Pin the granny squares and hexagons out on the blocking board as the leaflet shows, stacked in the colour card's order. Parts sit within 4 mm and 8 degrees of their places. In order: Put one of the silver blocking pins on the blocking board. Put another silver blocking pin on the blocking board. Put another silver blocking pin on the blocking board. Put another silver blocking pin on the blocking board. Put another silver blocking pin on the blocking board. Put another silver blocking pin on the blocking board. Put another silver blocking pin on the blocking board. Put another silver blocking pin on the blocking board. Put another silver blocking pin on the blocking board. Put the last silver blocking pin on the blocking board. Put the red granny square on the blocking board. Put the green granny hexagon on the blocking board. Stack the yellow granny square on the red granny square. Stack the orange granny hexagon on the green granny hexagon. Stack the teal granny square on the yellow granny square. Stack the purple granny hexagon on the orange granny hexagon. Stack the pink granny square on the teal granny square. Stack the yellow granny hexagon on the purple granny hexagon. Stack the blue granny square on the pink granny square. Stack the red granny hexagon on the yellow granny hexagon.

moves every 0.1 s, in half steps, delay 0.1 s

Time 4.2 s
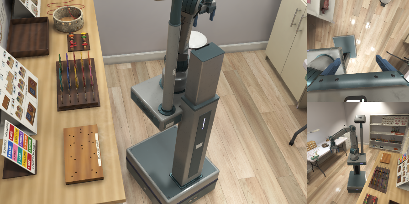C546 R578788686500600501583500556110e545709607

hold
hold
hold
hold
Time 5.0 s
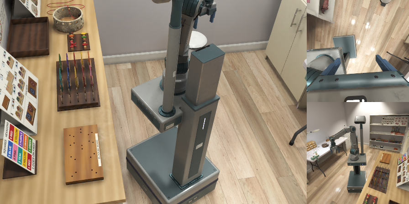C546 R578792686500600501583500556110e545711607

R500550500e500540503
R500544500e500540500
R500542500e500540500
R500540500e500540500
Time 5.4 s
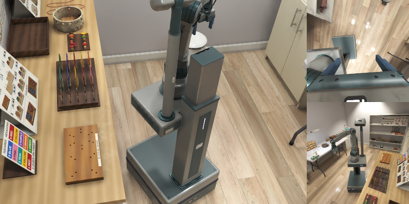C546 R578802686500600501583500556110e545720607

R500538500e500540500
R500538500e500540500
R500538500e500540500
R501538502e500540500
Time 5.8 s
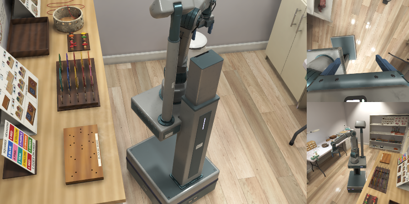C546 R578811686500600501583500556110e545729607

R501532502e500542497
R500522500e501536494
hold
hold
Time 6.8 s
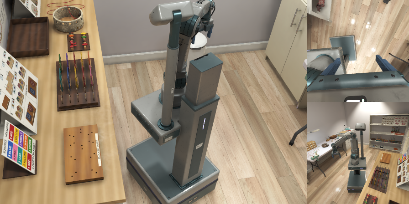C546 R578817686500600501583499556110e545738607

R487502510500496500500
R481500515502494499500
R473502521502494499500
R465502524503492500500e508502504
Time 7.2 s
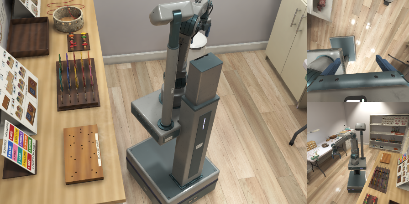C546 R575817689500600502581499558110e545738607

R459504526503490500500e511502504
R451502527503488500500e508500507
R442504529503488500500e507498510
R435504530503486500500e507500510
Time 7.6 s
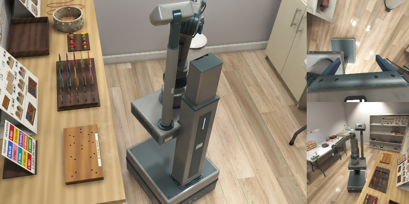C546 R565818694500600503577498564110e546738609

R427504530503484500500e507500512
R419504529506482501500e505500514
R411506525506482501500e504498512
R403506518504482502500e504498515
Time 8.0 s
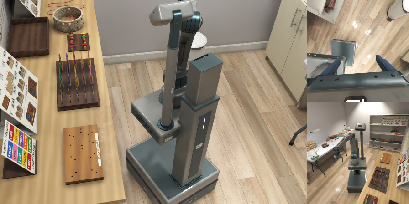C546 R548819701500600506568496573110e548738612

R397506513505480504500e504500515
R392504507505478504500e502500516
R386504499505478504500e500500517
R380506491504478505500e498500517
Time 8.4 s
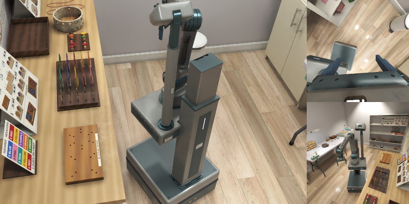C546 R525820703497600509556494583110e548738615

R379506479505478506500e498500517
R379506469505476506500e496498515
R379506459502476506500e494498515
R379506449502476506500e492500516
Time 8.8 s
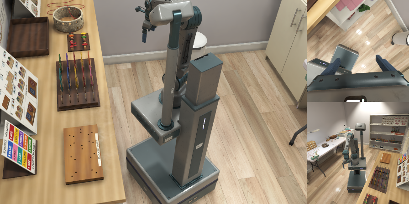C546 R498821697492599511541493591110e547737619

R383504438503476508500e492500513
R387504427502476509500e491500512
R393506418500476507500e488500511
R399508413500476507500e484500509
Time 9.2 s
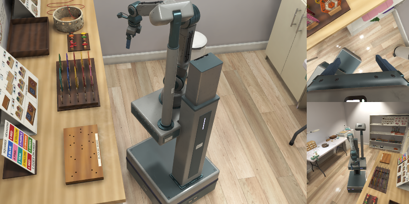C546 R473822683485598511524493597110e545737622

R406508409499478508500e480498507
R410510405497480510500e479500506
R416512403499482508500e475500504
R425512401498482507500e472500499
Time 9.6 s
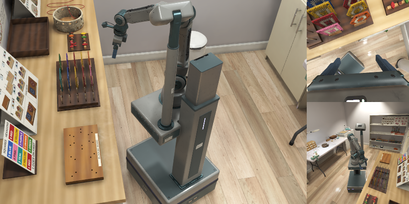C546 R453824663479597507509494599110e541737623

R432512401496484508500e471500495
R441514402496486508500e471500492
R446516403498486507500e473500491
R454514407498488507500
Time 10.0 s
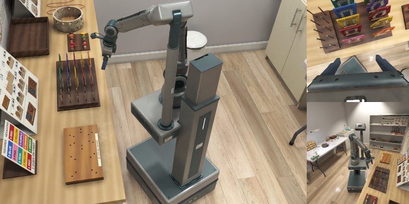C546 R438827641473596503498496600110e534737622

R462514411495488506500
R472512416496490505500
R477512420496490505500
R482510426496490505500
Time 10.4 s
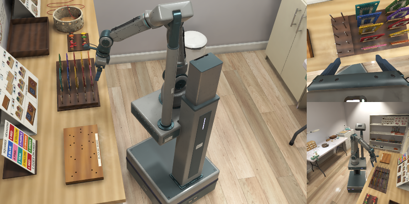C546 R431830622470595499490498599110e529737619

R486508435498492504500
R488506444498494504500
R492506453497494502500
R496504465
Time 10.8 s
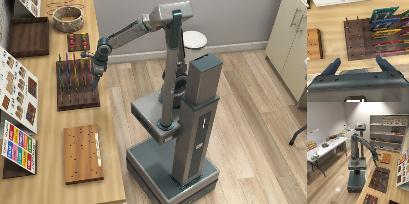C546 R427832608467594495484499599110e526738617

R498504474498496501500
R498502484
R500500493
hold
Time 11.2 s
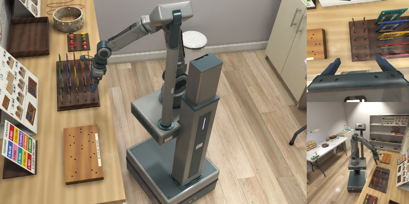C546 R427833603467594494482500598110e525738615

hold
R500502500500500500460
R500512497500500500460
R502522496500500500460
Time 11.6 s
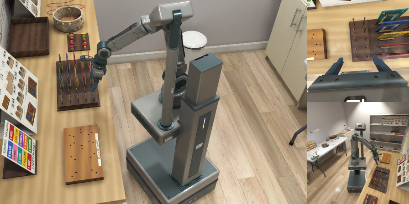C546 R427833603467594494482500598077e525738615

R501526494500500500460
R501526494500500500463
R501526494
R501526494
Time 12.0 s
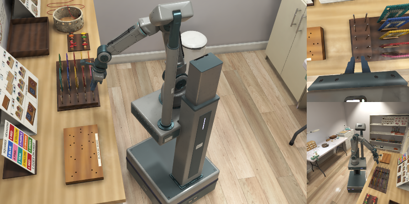C546 R427839601467594494482500598019e522739614

R500532497
R500540500
R500542500
R500536500
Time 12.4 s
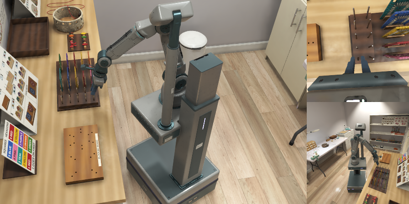C546 R427847601467594494482500598019e518739612

R500524500
R500510500500500500482
hold
hold
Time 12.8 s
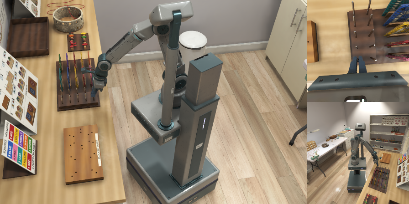C546 R427851601467594494482500598005e515740610

hold
R500496500
R500474500
R500450493
R497442460
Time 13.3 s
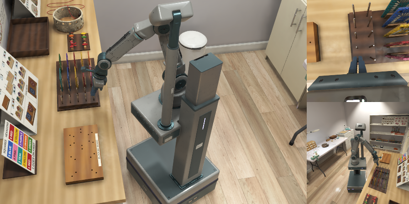C546 R427847601467594494482500598004e516740611

R495450421
R491470389
R487490374
R487500367
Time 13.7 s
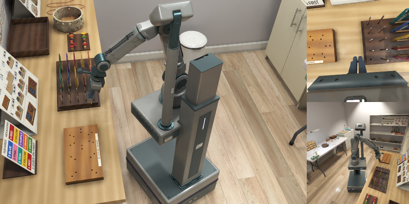C546 R426838582467594494482500598004e519740609

R490500367e473518438
R490500367500500503500
R488500366
R490500367
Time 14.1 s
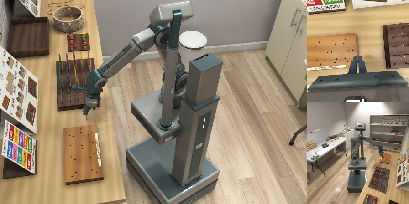C546 R423839553466594494482499598004e513743596

R491500369
R490500367
R487502367e462548431
R487502367
